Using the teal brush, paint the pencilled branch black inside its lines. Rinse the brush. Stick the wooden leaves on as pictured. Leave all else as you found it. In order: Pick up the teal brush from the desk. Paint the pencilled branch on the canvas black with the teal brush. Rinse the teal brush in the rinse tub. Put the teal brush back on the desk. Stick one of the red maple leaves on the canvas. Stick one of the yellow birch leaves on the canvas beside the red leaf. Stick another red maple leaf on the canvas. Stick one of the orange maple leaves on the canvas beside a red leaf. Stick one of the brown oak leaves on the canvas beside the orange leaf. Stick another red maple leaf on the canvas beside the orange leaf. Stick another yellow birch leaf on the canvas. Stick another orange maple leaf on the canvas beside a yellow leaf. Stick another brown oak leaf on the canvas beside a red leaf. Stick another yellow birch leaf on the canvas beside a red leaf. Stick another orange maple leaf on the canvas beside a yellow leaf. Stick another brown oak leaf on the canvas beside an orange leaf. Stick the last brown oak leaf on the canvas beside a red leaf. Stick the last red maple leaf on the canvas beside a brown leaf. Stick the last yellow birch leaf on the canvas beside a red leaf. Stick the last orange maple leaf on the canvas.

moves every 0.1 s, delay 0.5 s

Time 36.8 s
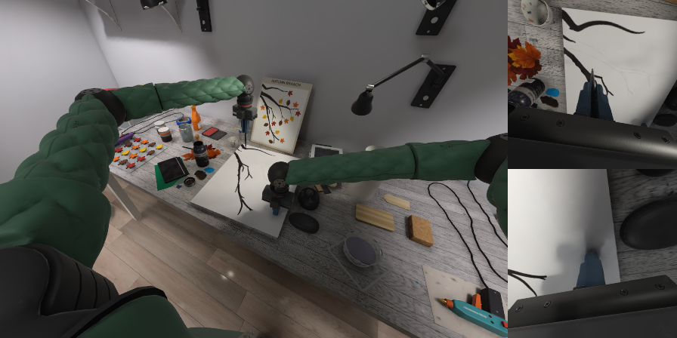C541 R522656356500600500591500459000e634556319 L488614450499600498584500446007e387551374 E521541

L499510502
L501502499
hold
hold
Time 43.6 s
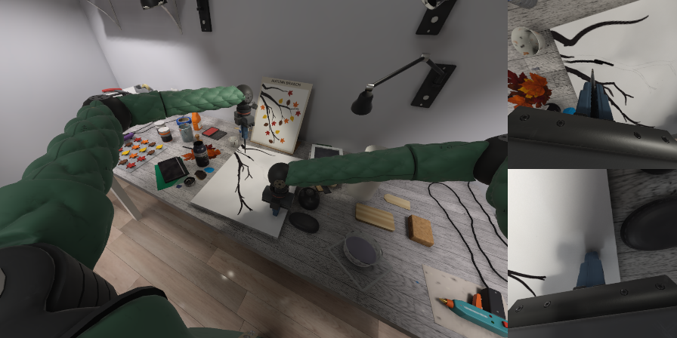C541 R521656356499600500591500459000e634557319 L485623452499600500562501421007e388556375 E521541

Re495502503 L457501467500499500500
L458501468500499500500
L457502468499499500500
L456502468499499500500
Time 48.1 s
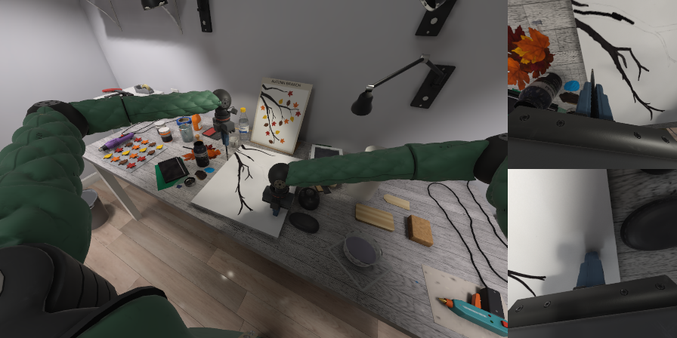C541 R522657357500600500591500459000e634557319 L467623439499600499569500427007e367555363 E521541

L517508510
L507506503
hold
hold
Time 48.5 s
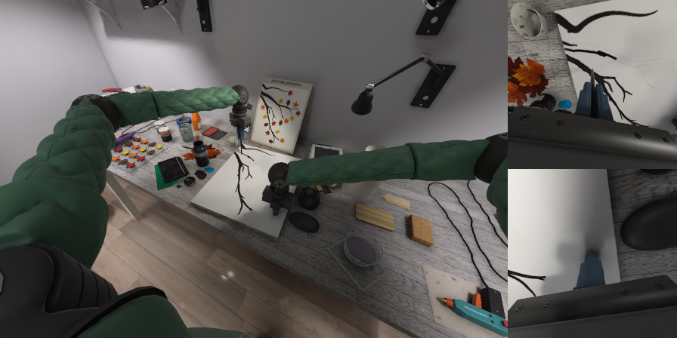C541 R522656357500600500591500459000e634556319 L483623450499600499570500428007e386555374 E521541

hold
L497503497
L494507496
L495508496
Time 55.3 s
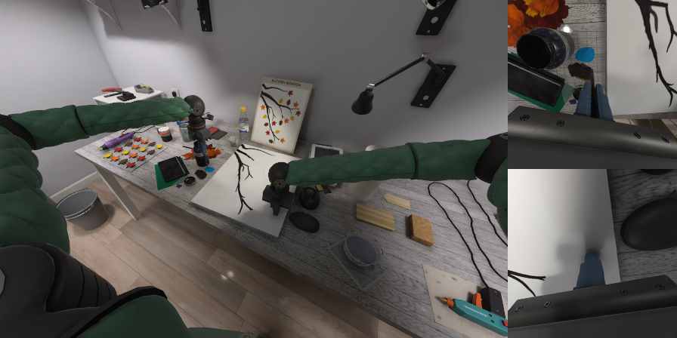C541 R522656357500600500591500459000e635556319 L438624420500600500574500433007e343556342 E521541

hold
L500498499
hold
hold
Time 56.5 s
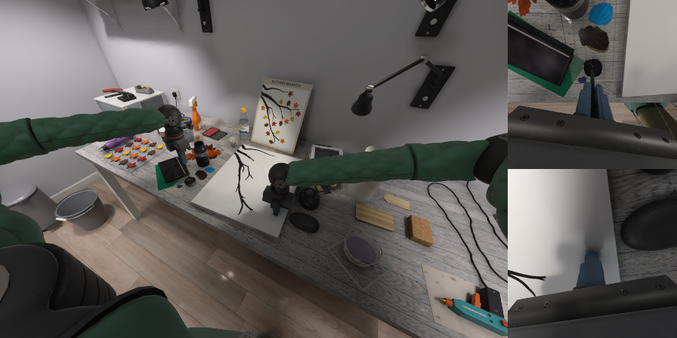C541 R522657357500600500591500459000e635557320 L421628407500600500574500433007e328556322 E521541

L503478500
L513475509
L525478519
L535488526e528497542
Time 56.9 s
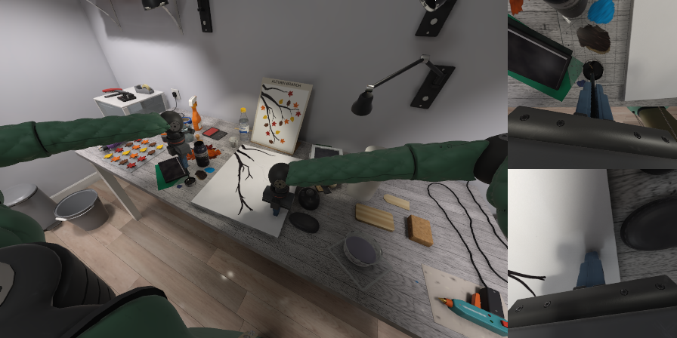C541 R522657357500600500591500459000e635557320 L421633407500600500574500433007e329557322 E521541

L539495529
L541497531
L540499530
L541498530
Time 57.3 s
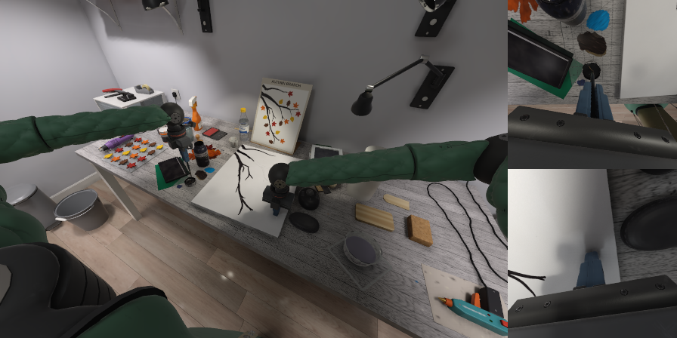C541 R523657357500600500591500459000e635557320 L424625410500600500574500433007e330556324 E521541

L539498530e539500538
L539498530
L541497531
L540499530500501500500
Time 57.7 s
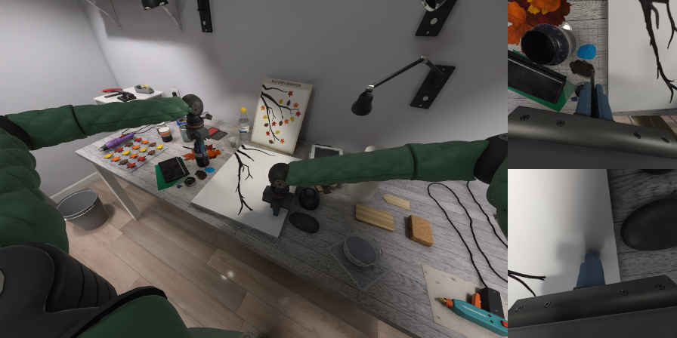C541 R522657357500600500591500459000e635557320 L441623423499600499574500433007e342555341 E521541

L540499530
L541498530e550503531
L539498530
L540498530
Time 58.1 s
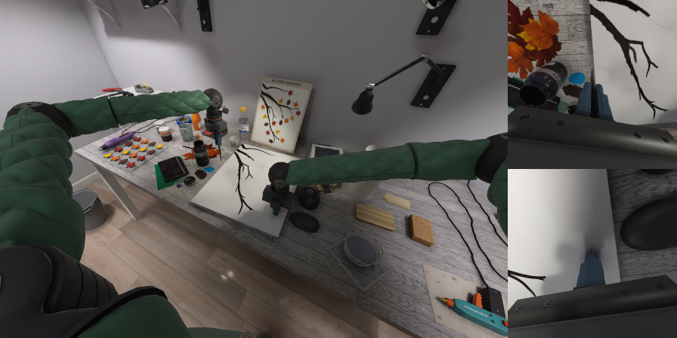C541 R522656357500600500591500459000e635556319 L459622437500600499574500433007e358554356 E521541

L537500528e550504523
L528503521
L515507511
L506506503501500500500
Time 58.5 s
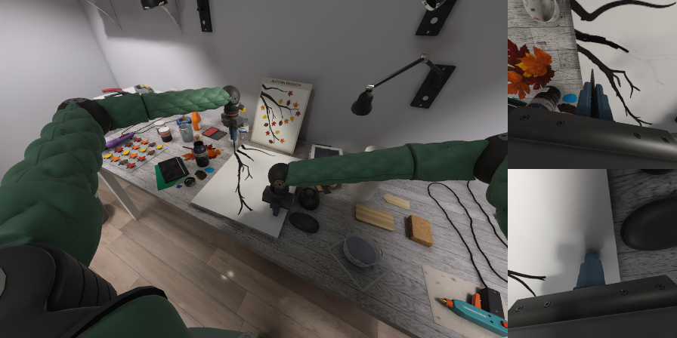C541 R522657357500600500591500459000e634558319 L476624450500600498573499432007e376557369 E521541

hold
hold
hold
L498503495
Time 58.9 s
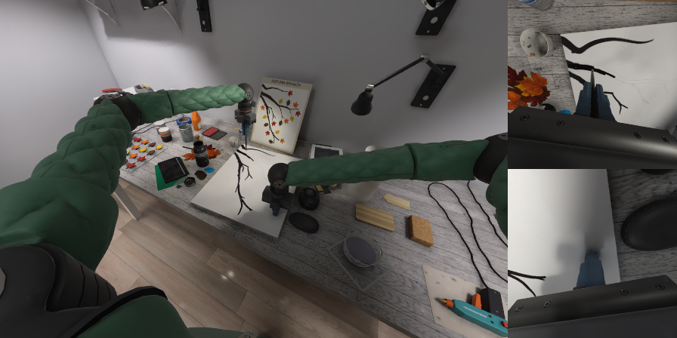C541 R521657356500600500591500459000e633557319 L490625461499600499573499432007e394556377 E521541

L495507492
L496508493
L498505497
L501502498
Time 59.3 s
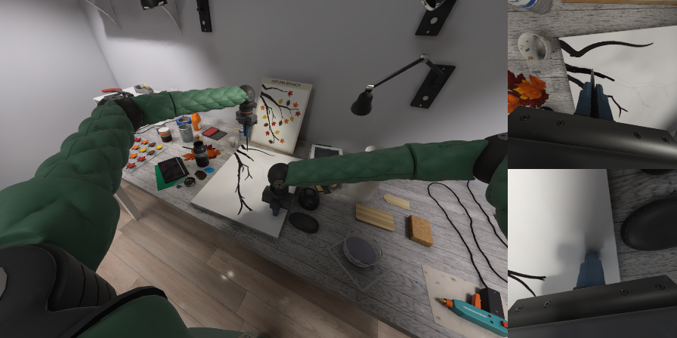C541 R522657357500600500591500459000e634557319 L490626462499600499573500432007e396557378 E521541

hold
L503500496500501501500
L505500494500503500500
L508500491500506500500
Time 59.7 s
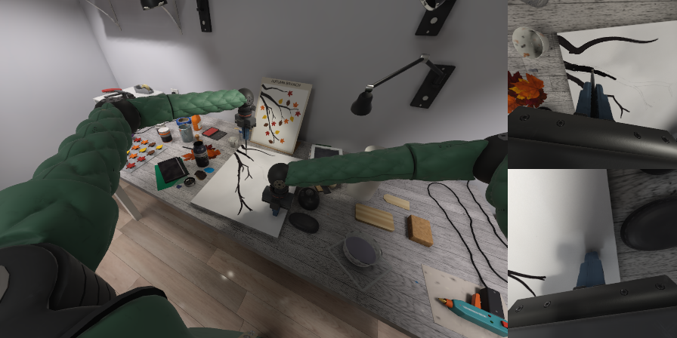C541 R522657357500600500591500459000e634557319 L489629460500600499573500432007e394559377 E521541

L510500490499509499500
L511500488499510499500
L510500487499510499500
L509500487499508500500e507502502
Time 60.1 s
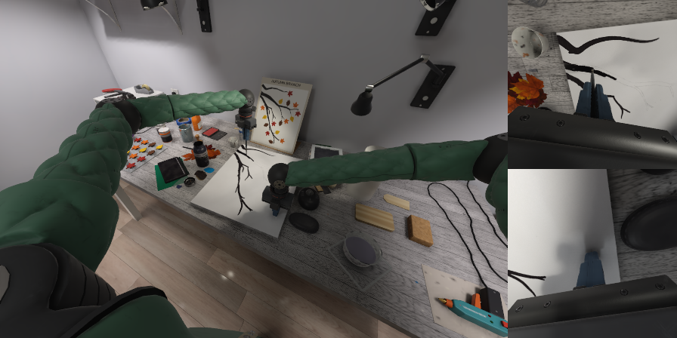C541 R522657357500600500591500459000e634557319 L489630460499600500573501432007e394559377 E521541

L509500487499505500500e507501502
L509500486
L509500487
L509500487
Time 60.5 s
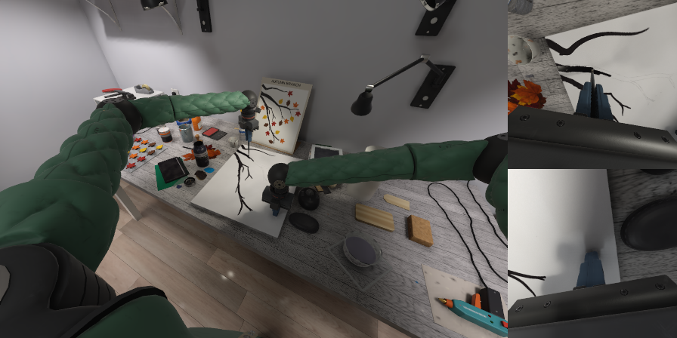C541 R522657357500600500591500459000e634557319 L493630456499600501563501422007e394559377 E521541

L509500487
L509500487
L509499487499501499500
L509499487
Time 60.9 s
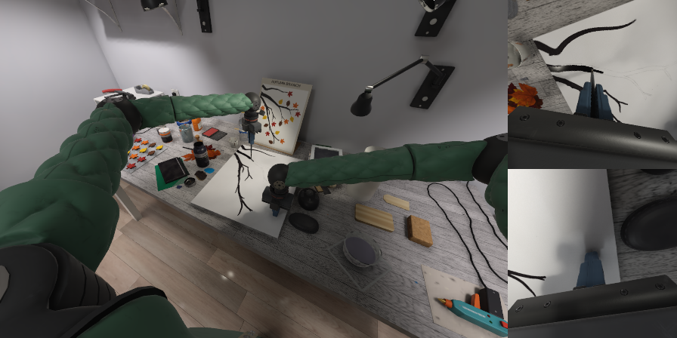C541 R522657357500600500591500459000e634557319 L497631451498600501558501419007e394559378 E521541

L508500487499501500500
L508500487
L509500487
L509499487499497499500
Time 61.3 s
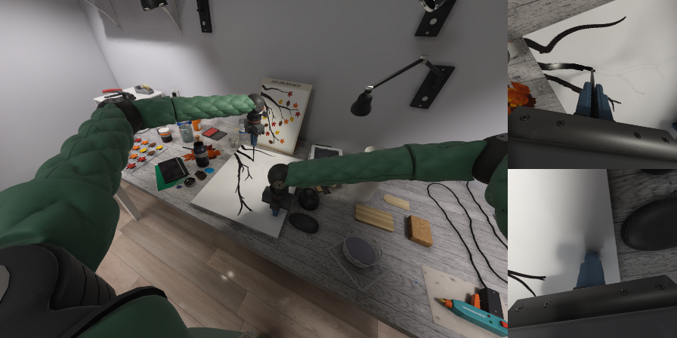C541 R522657357500600500591500459000e634557319 L500631447498600501558501419007e395559378 E521541

L509499487499494499500e508503503
L508500488500490500500e508501503
L507499490500486500500e508502503
L507499491499483499500
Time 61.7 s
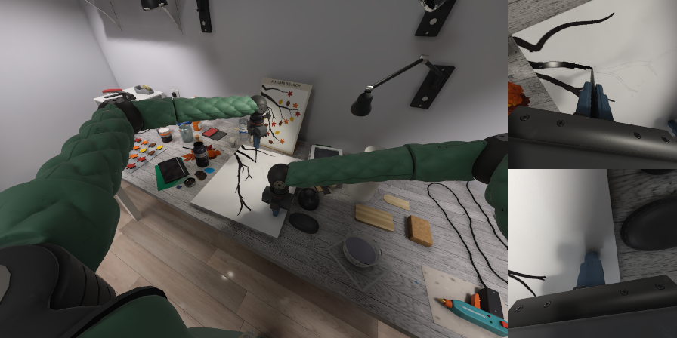C541 R522657357500600500591500459000e634557319 L503631441498600500557501418007e395560378 E521541

L507499492499482499500
L509499493500483500500
L510499493500484500500
L511499493500486499500
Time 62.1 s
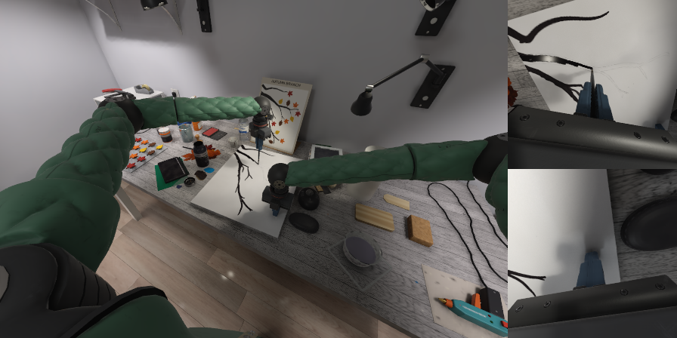C541 R522657357500600500591500459000e634557319 L507630437498600501566501425007e396559378 E521541

L512499493500490499500
L513499493499494499500
L513499493499497500500e515501505
L512499494
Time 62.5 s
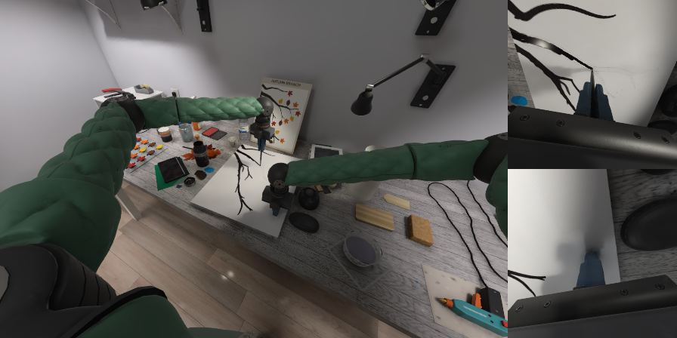C541 R522656357500600500591500459000e634557319 L510630434498600500583501444007e397559379 E521541

L511499494500500499500
L507499496
hold
hold
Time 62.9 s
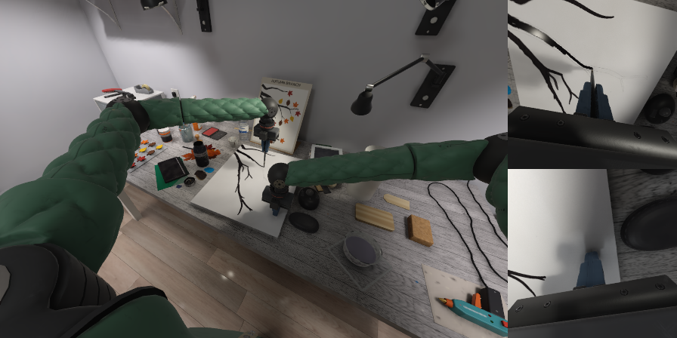C541 R521656357500600500591500459000e634557319 L514630431499600499590501456007e400560380 E521541

hold
L499487499
L494477498
L477477494500501500500
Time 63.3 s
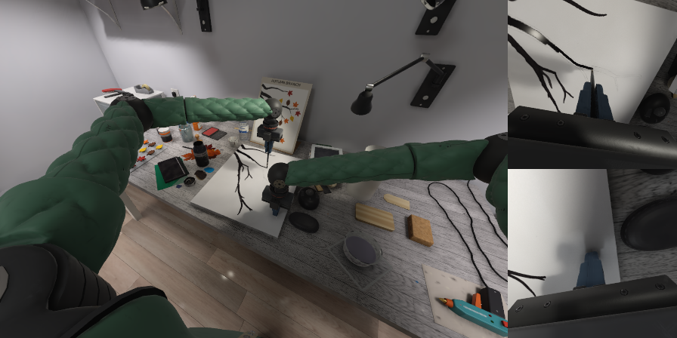C541 R521656357500600500591500459000e633557319 L518630430499600499590501456007e403559381 E521541

L460486488500503500500
L451494487500504500500e461497484
L448499486500504500500
L449500486500504500500
L448501486500503501500
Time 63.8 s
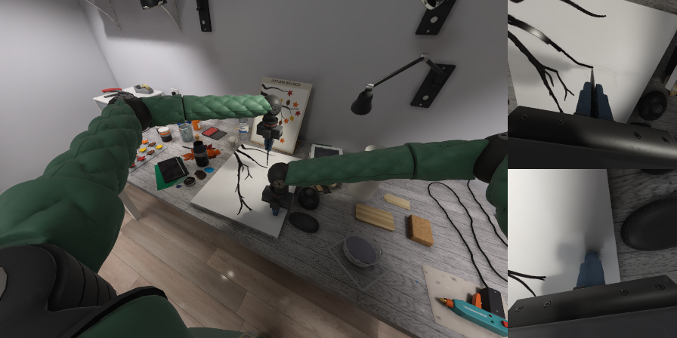C541 R521656357500600500591500459000e633556319 L517625430499600499590500456007e401557380 E521541

L448501486499503501500
Re498505501 L449501486499504500500e463501475
L449501487500504500500e464499473
L448501486500504500500
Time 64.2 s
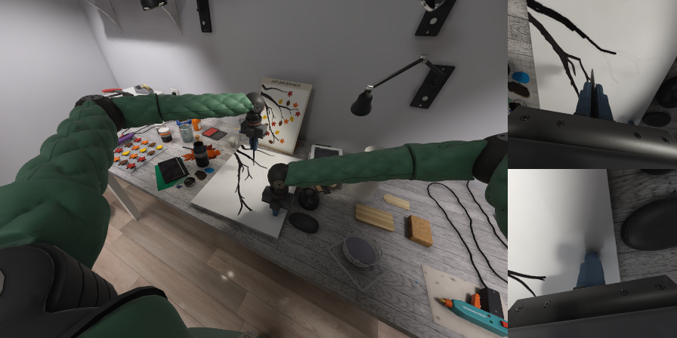C541 R522657357500600500591500459000e634557319 L497623425500600500588500452007e382556372 E521541

L449500486500504500500
L447501486500504501500
L448501486500503501500
L449501486500503500500
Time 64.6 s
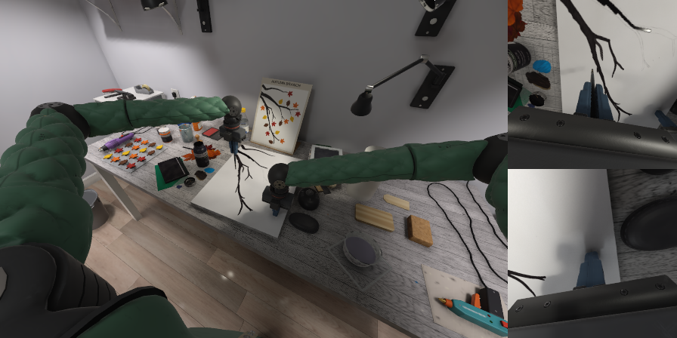C541 R522657357500600500591500459000e634557319 L474624419500600499585500447007e363556360 E521541

L450500487500504500500
L450501487500504500500
L461500489500503500500
L472500492
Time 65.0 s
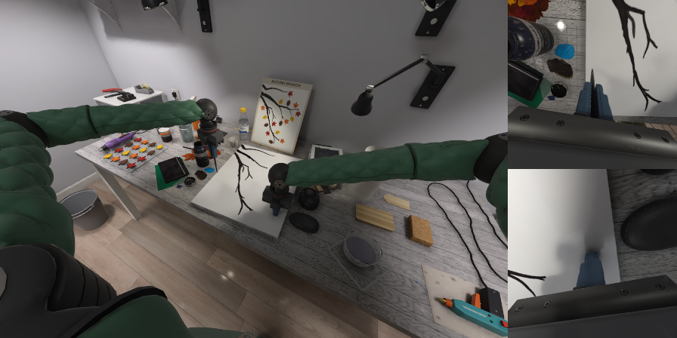C541 R522657357500600500591500459000e634557320 L451625414500600500581500442007e346556345 E521541

L486499496
hold
hold
hold
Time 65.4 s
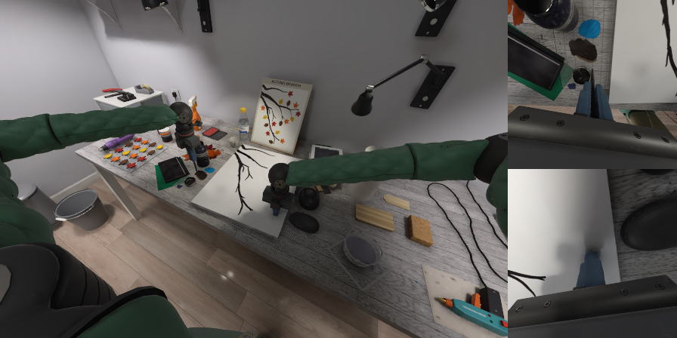C541 R522657357500600500591500459000e635557320 L428626409500600500578500437007e332556328 E521541

L500505498
L500512498
L500514499
L501513499
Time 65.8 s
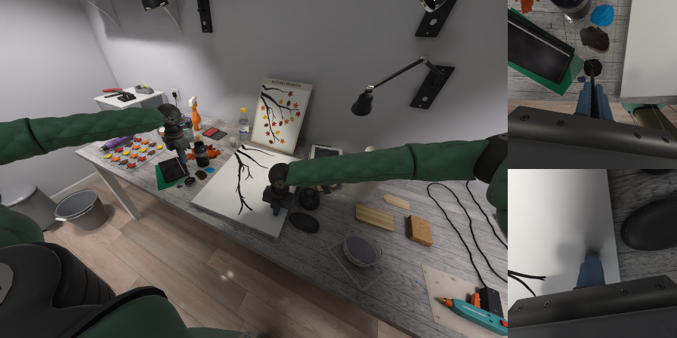C541 R522657357500600500591500459000e635557320 L421626407500600500577500436007e328556322 E521541

L501507499
L500499499
L500487499
L504477499500501500500
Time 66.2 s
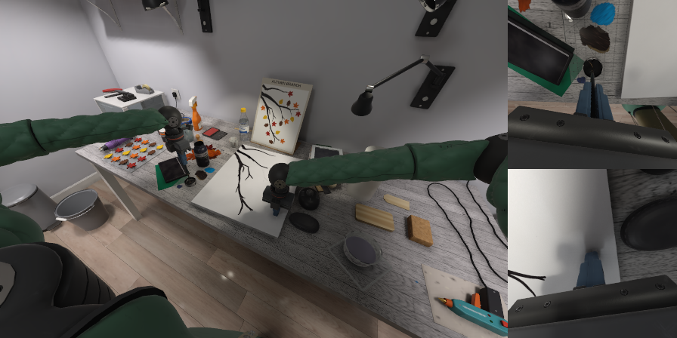C541 R522657357500600500591500459000e635557320 L421628407500600500577500436007e328557322 E521541

L518474499500502500500e510496517
L535479500500503501500e517496528
L547487502500503501500e525499537
L551496502500503500500e528501539
